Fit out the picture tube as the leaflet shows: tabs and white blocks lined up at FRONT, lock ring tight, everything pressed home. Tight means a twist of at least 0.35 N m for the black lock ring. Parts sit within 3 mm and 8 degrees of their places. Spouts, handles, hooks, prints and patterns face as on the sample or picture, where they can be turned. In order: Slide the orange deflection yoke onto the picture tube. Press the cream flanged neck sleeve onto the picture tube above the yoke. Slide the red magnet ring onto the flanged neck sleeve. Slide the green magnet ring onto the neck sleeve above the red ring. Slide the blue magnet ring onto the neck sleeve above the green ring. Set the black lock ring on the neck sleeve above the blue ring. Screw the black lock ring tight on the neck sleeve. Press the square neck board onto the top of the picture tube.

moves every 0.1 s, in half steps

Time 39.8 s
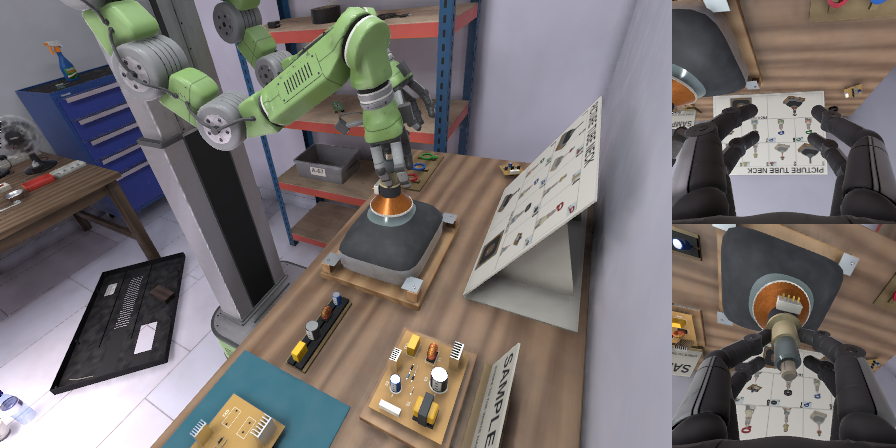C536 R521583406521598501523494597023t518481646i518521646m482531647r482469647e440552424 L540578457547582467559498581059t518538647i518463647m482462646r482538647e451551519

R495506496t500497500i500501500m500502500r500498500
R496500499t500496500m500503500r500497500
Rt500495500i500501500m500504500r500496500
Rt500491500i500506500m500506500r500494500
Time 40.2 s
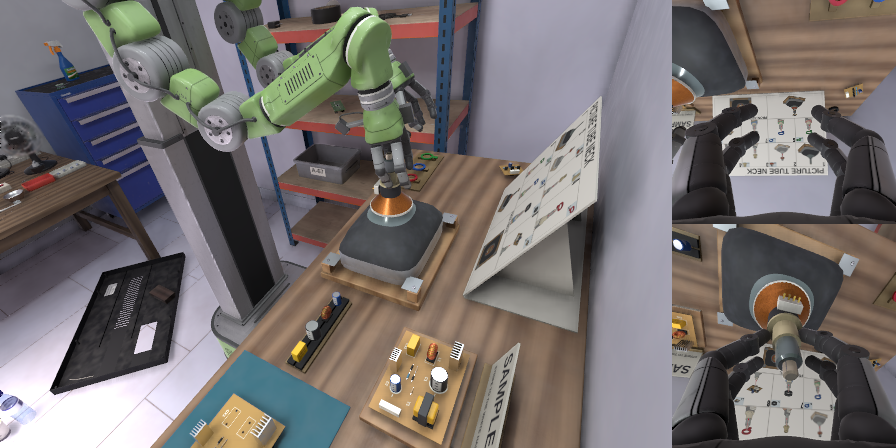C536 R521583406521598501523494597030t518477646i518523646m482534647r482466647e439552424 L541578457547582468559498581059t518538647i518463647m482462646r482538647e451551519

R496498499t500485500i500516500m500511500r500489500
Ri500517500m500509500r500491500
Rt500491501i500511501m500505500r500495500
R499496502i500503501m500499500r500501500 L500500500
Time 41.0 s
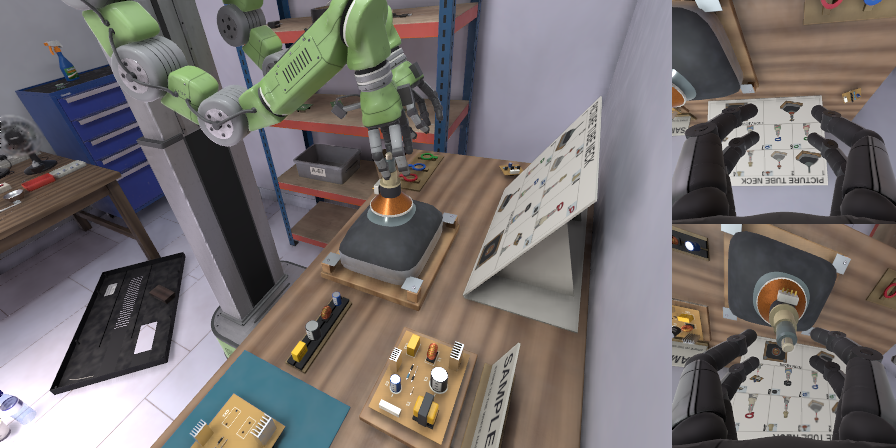C536 R521572406522598501523494597060t518462647i518538647m482539647r482462647e441549424 L545580459540587472559498581059t518538647i518462647m482462646r482538647e456550515

R490414493497506500500 L505536559514500521500
R479422481494512501500 L493544565516500522500
R464438465494516501500 L486550562516500522500
R450454447494520498500 L485554556516500522500
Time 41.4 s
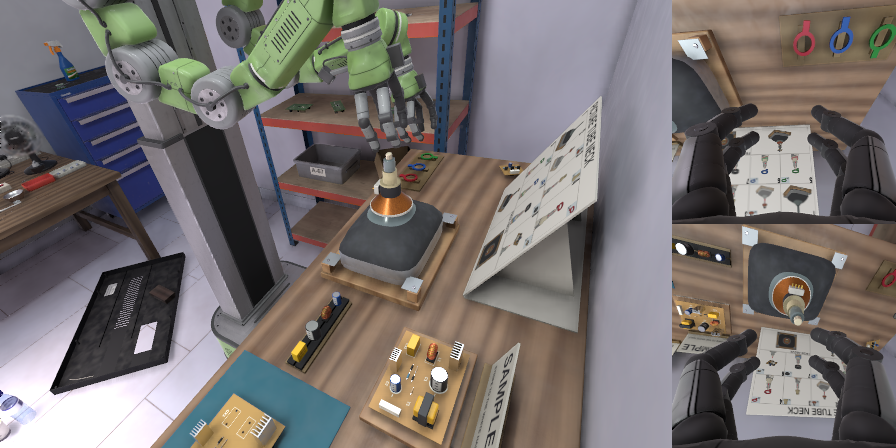C536 R515557400522597495532497595060t518462647i518538647m482538647r482462647e441539423 L544591472525595482559500580059t518538647i518463647m482462646r482538647e459549515

R441470435494522498500 L486562552517500523500
R436480429493524500500 L486572548517500523500
R434488428493524500500 L489578542517500523500
R434492428491522498500 L492576534517498523500
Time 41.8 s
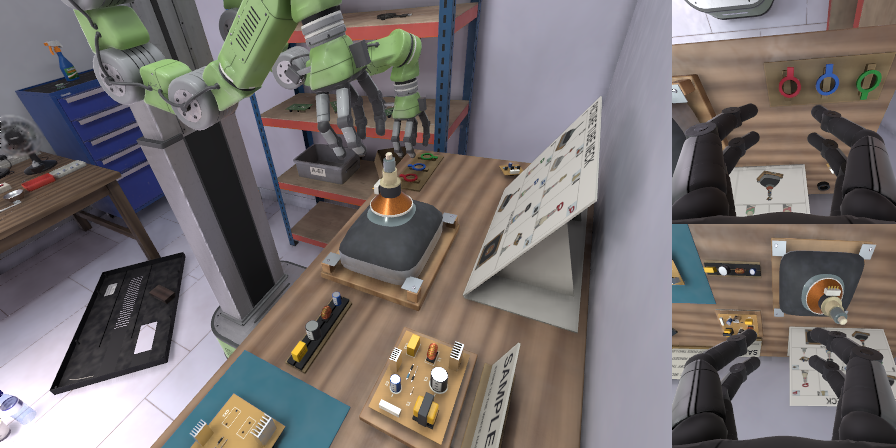C536 R502553384522597487548501588060t518462647i518538647m482538647r482462647e433538420 L541607482507600494559500580059t518538647i518463647m482462646r482538647e463549514

R434496428490522497500 L496560522514498518500
R433498426491524496500 L498542513509500512500
R431500425492524497500 L497520508
R432502428492522497500 L498504503502500501500
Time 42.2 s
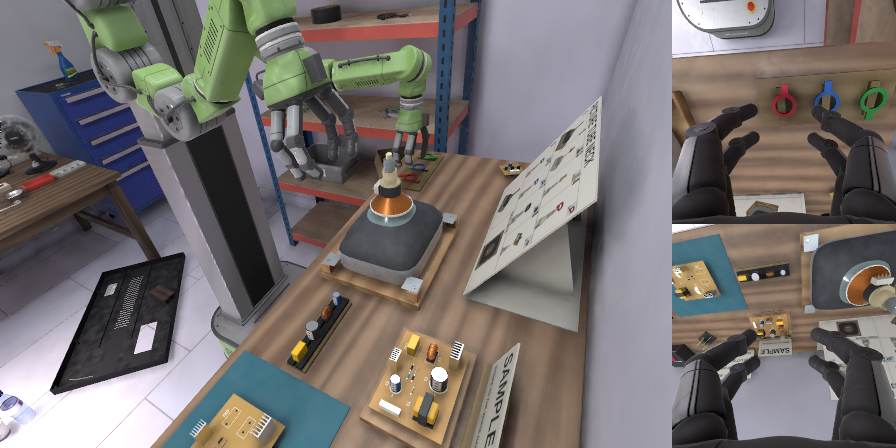C536 R488553368522595477563505578060t518462647i518538647m482538647r482462647e425541417 L540615485500600500559500581059t518538647i518463647m482462646r482538647e468550513

R433504429492522494500
R434508428492524494500 L498498499
R433510426492524494500
R433510426490522493500
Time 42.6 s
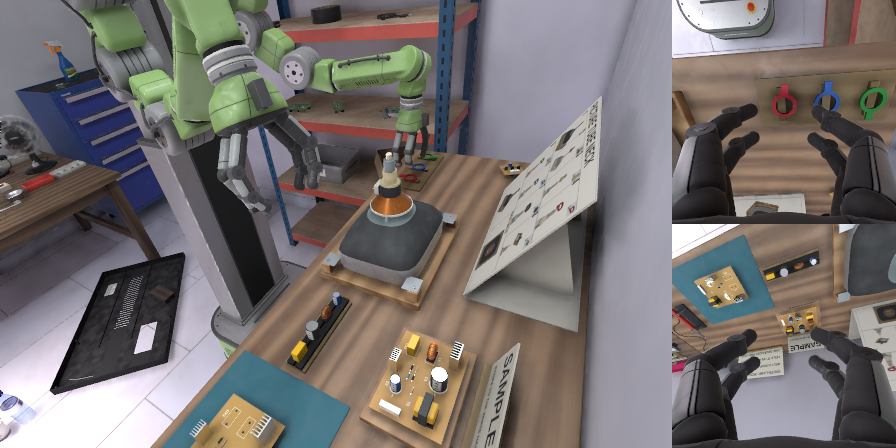C536 R473555352522592468575505566060t518462647i518538647m482538647r482462647e420546414 L540615485499600500559500581059t518538647i518463647m482462646r482538647e469550513

R438510430490520493500
R440512434492520494500
R438514436490520493500
R438514433492522491500
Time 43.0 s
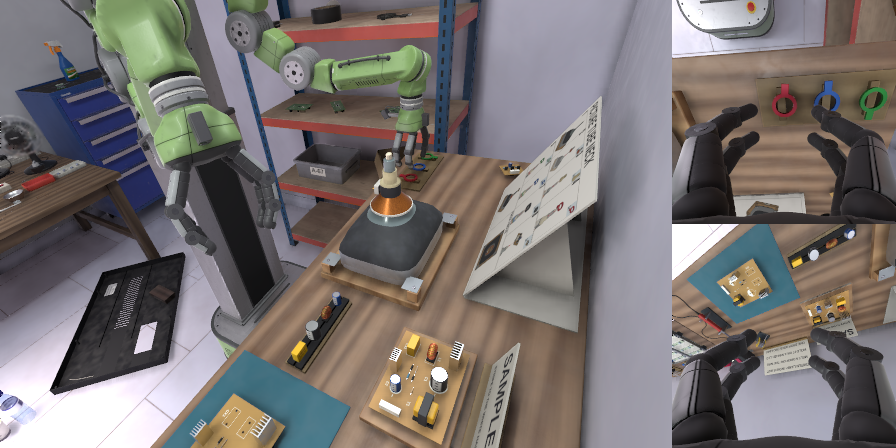C536 R460558336522589460584504554060t518462647i518538647m482538647r482462647e415551411 L540615485499600500559500581059t518538647i518462647m482462646r482538647e469550513

R433520426490524490500
R431524425490522490500 L499500502
R445522440492518491500
R465514463495512494500
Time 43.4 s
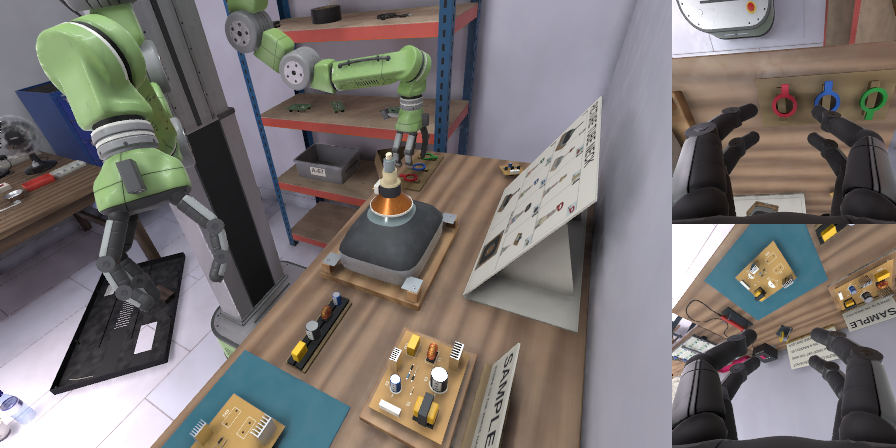C536 R447563322521585452591500540060t518462647i518538647m482538647r482462647e410555409 L540615485500600500559500581059t518538647i518462647m482462646r482538647e469550513

R484508485497506498500
Re489468527
hold
hold
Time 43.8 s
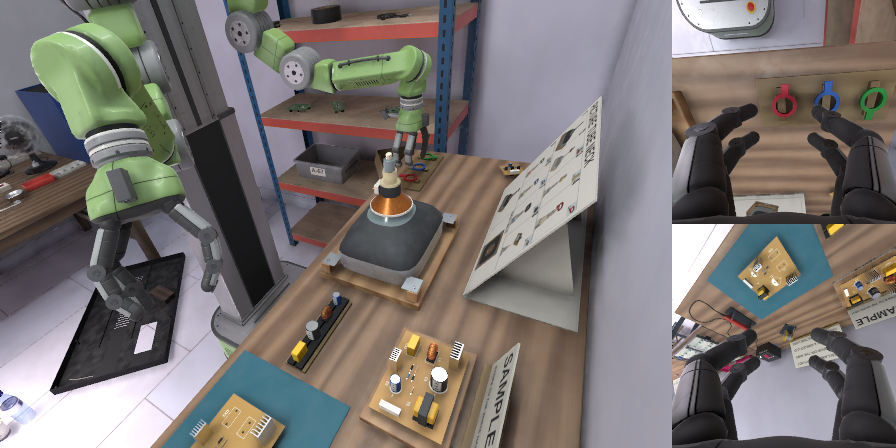C536 R446563320521585451592500539060t518462647i518538647m482538647r482462647e409556409 L540615485499600500559500581059t518538647i518463647m482462646r482538647e469550513

hold
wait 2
L497500500
R500498503
Re491464526
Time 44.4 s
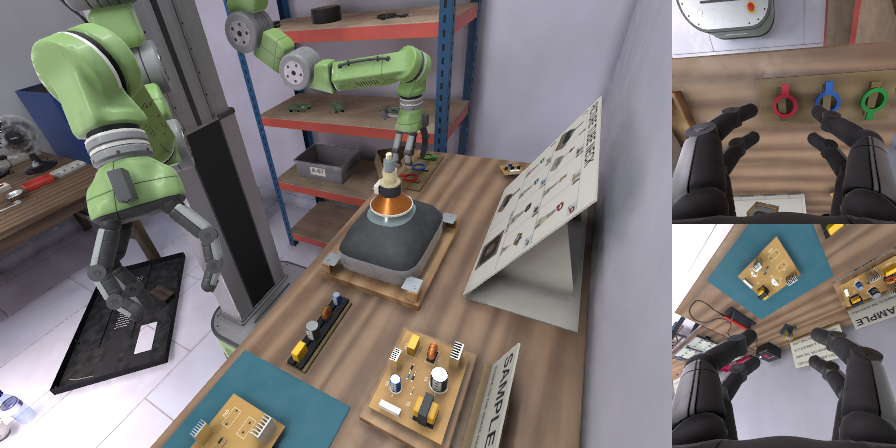C536 R447563321521585451592500539060t518462647i518538647m482538647r482462647e409556409 L540615485500600500559500581059t518538647i518463647m482462646r482538647e468550513

Re491464526
hold
L499506502t500494500i500506500m500506500r500494500
L498518503t500488500i500511500m500511500r500489500
L498536506t500488500i500512500m500512500r500488500
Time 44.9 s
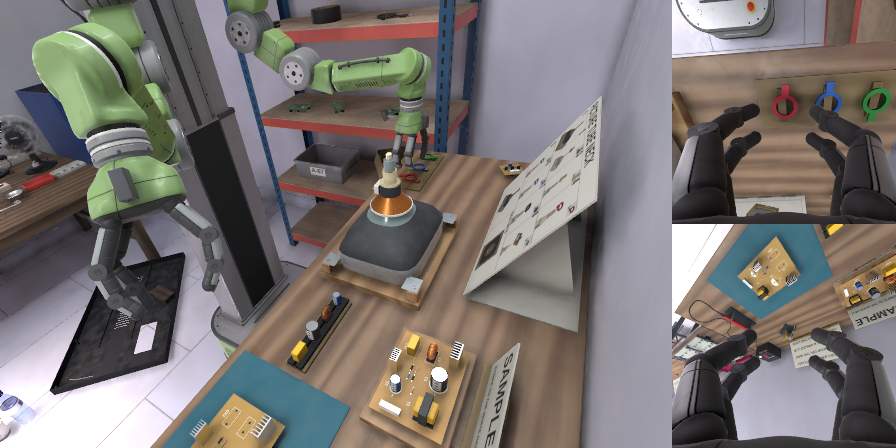C536 R447563321521585451592500539060t518462647i518538647m482538647r482462647e409556409 L540617485499600500559500581050t518533647i518467647m482466647r482533647e469551513

L498556506t500487500i500512500m500512500r500488500
L498554503t500487500i500512500m500512500r500488500
L499538502t500489500i500512500m500512500r500488500
L499520502i500506500m500505500r500495500
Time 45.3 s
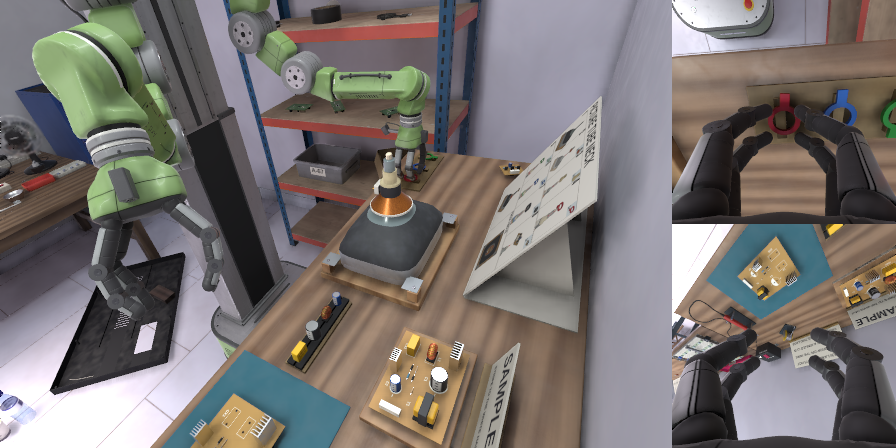C536 R447563321521585451592500539060t518462647i518538647m482538647r482462647e409556409 L540627486499600500559500581020t518517647i518481647m482481647r482519647e469553513

Li500506500m500505500r500494500
Lt500496498i500505498m500504498r500495498
Lt500491497i500512496m500512496r500488496
Lt500486494i500519492m500517493r500482492
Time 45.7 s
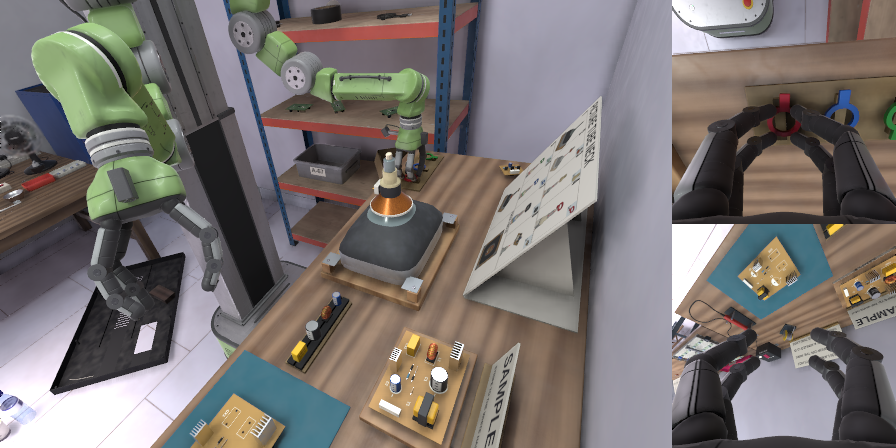C536 R446563321521585451592500539060t518462647i518538647m482538647r482462647e409556409 L540628485500600500559500581014t519514646i518483647m482484646r482516647e469553513

Lt500488495i500518493m500516494r500484493
Li500517493m500515494
Lt499490496i500516494m500513495r500486494
Li500515494
Lt499491496m500512495
Lr500487495
Lt499491497i500514495
hold
L499492502
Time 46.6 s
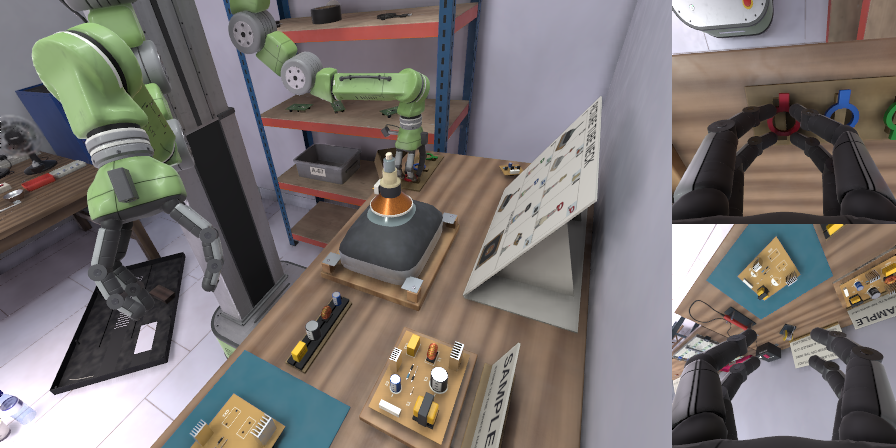C536 R447563321521585451592500539060t518462647i518538647m482538647r482462647e409556409 L540628485500600500559500581013t520513646i518483647m482485646r482516647e469553513

L499476502500498500500
L498448496t499494497i500511496m500508497r500491496
L496418489t499496498i500508497m500506498r500493498
L492406484m500505498r500494498
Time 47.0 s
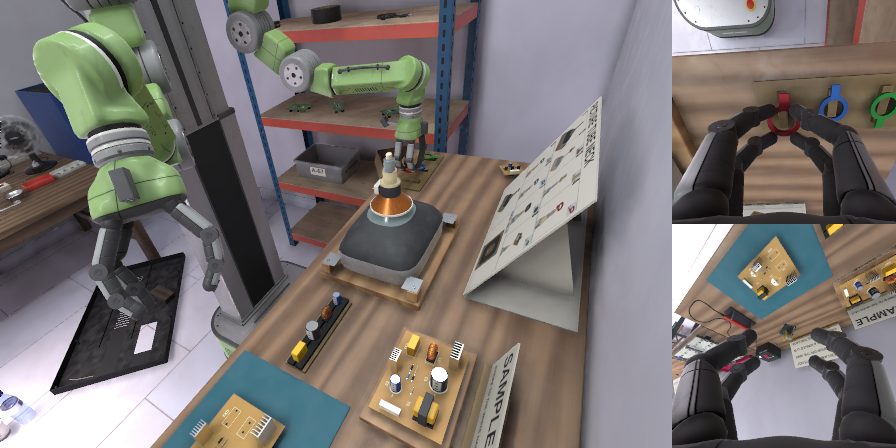C536 R447563321521585451592500539060t518462647i518538647m482538647r482462647e409556409 L540618484500600500558500581013t520513646i518483647m482485646r482516647e468551513

L491410478t499495498i500509497m500506498r500493497
L490418470t499493497i500511496m500508497r500490496
L489422462i500512495m500510496r500489496
L487424455502498501500t499492497
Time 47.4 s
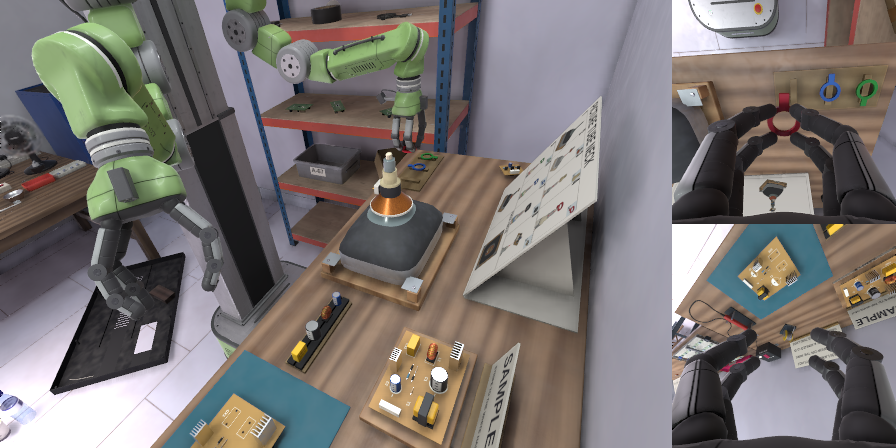C536 R447563321521585451592500539060t518462647i518538647m482538647r482462647e409556409 L538599478500600500558500581013t520513646i518483647m482485646r482516647e468544511

L484430448i500513495
L482434441
L480438437
L478442436t499493497i500511496m500508497r500490496
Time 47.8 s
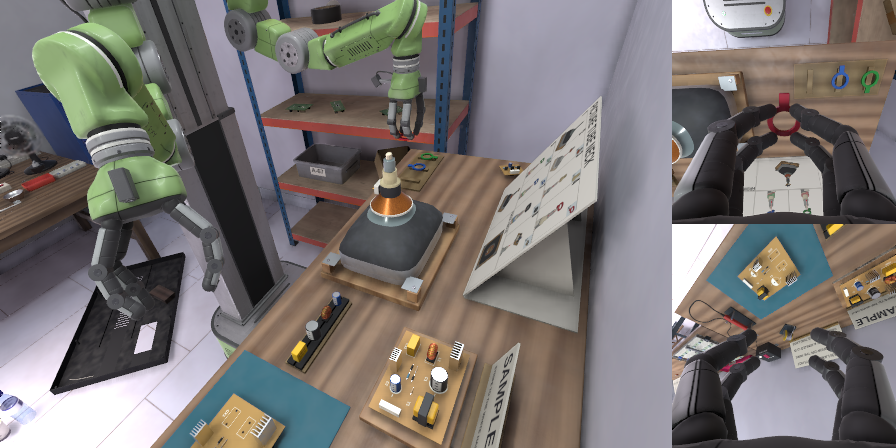C536 R447563321521585451592500539060t518462647i518538647m482538647r482462647e409556409 L534585465500600501558499582013t520513646i518484647m482485646r482516647e470537506

L480448434499498502500t499495498i500509497m500507498r500492497
L479452431
L479454429
L477456425
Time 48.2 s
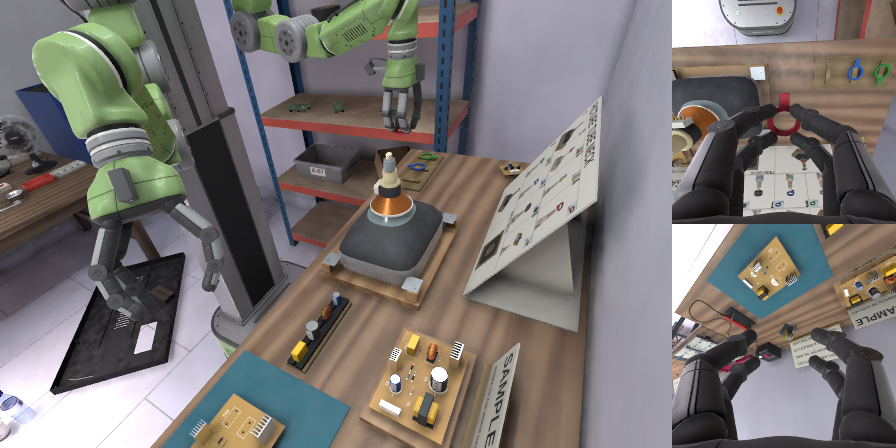C536 R447563321521585451592500539060t518462647i518538647m482538647r482462647e409556409 L530574450500600501557499582013t520513646i518484647m482485646r482516647e473529499

L473458419
L471458410
L469456396497498500500e515462434
L468462390e516466426
